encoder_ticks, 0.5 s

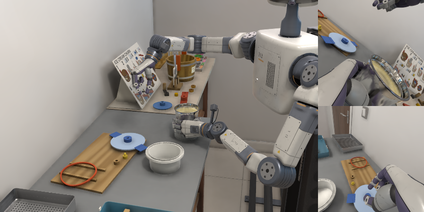R joints 67 66 -59 112 -105 59 -134, 560 -229 251, 1 38 -93, 99 11 5, 7, tips 15 31 124, 15 62 126, 6 44 75, -10 40 66, -21 39 60. L joints 25 10 -79 99 -31 -25 141, 365 -255 76, -11 -97 -20, -99 11 0, 96, tips 15 15 122, 21 -98 126, 4 -93 126, -12 -98 122, -27 -97 106. Torso joints 700. Base. Camera 843 1175 799, -22 -89 -40, -97 25 -3
2813,2796,1381,3326,856,2723,525,7,15,31,124,15,62,126,6,44,75,-10,40,66,-21,39,60,2337,2159,1148,3174,1701,1764,3654,96,15,15,122,21,-98,126,4,-93,126,-12,-98,122,-27,-97,106,700,0,0,2048

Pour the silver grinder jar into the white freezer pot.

2813,2797,1381,3329,855,2724,527,7,15,31,124,15,63,126,6,44,75,-10,40,66,-21,39,60,2365,2169,1139,3212,1743,1731,3638,73,17,-36,123,21,-71,127,4,-82,125,-12,-90,123,-28,-94,107,701,0,0,2048
